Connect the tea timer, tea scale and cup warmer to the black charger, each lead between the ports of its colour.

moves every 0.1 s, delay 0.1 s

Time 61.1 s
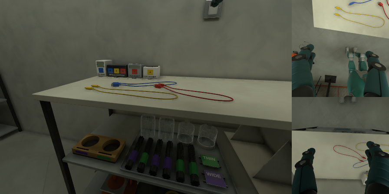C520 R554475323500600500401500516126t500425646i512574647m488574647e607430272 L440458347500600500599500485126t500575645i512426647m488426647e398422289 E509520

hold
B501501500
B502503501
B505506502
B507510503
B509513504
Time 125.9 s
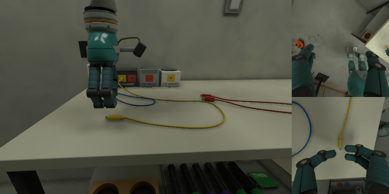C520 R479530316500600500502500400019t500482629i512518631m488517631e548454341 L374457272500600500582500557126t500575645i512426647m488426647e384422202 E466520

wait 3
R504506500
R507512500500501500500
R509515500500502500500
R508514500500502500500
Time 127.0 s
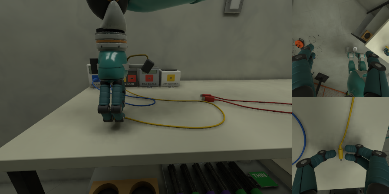C520 R483538316500600500500500400019t500482629i512518631m488517631e550459342 L374457272500600500582500557126t500575645i512426647m488426647e384422202 E466520

R500504500
hold
Rt500505500i500496500m500496500
Ri500495500m500495500
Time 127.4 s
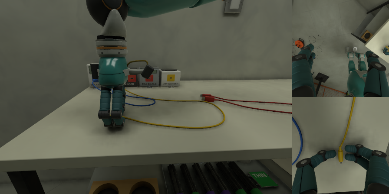C520 R483540316500600500500500400019t500482629i512518630m488517630e550460342 L374457272500600500582500557126t500575645i512426647m488426647e384422202 E466520

Rt500505500
Rt500503500i500495500m500495500
Rt500503500i500495500m500495500
Rt500498500i500495500m500500501
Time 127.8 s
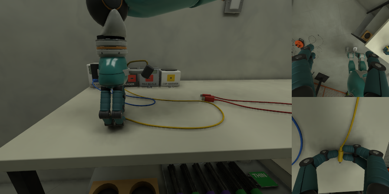C520 R483540316500600500500500400008t500487629i512512631m488512630e550460342 L374457272500600500582500557126t500575645i512426647m488426647e384422202 E466520

Ri500498500m500501500
Rt500505497i500495498m500495498
Rt500512493i500492495m500490495
Rt500516490i500488493m500487493
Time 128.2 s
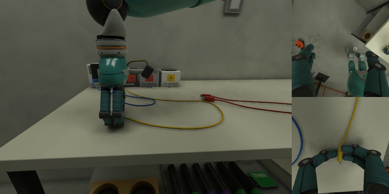C520 R483540316500600500500500400007t500487629i512509631m488511630e550460342 L374457272500600500582500557126t500575645i512426647m488426647e384422202 E466520

Rt500515491m500487493
R500497500
R500494500
R500491500t500514491i500488493e501491499
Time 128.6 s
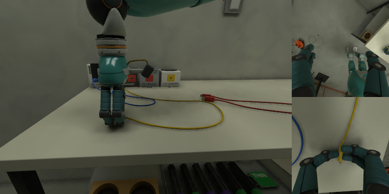C520 R483540316500600500500500400004t500489628i512509630m488510630e550460342 L374457272500600500582500557126t500575645i512426647m488426647e384422202 E466520

R500489500
R500487500
R500486500
R499487500
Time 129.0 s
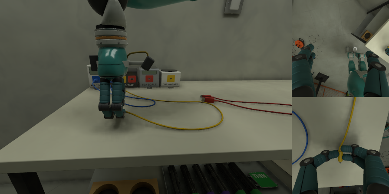C520 R483535316500600500500500400004t500489628i512509630m488510630e551457341 L374458272500600500582500557126t500575645i512426647m488426647e384422201 E466520

R500490500
R501495500500500500500
hold
hold
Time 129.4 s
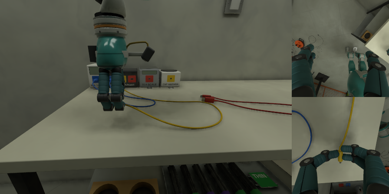C520 R483532316500600500500500400004t500489628i512509630m488510630e552455341 L374458272500600500582500557126t500575645i512426647m488426647e384422201 E466520

R492499499500501500500
R482497497500502500500
R471495496500504500500
R462494495500505500500
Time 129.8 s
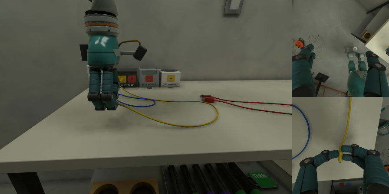C520 R478531315500600500498500400004t500489628i512509630m488510630e548455341 L374458272500600500582500557126t500575645i512426647m488426647e384422201 E466520

R453493494500506500500e456497495
R449492496501508500500
R450490504501511500500
R456489514500515501500
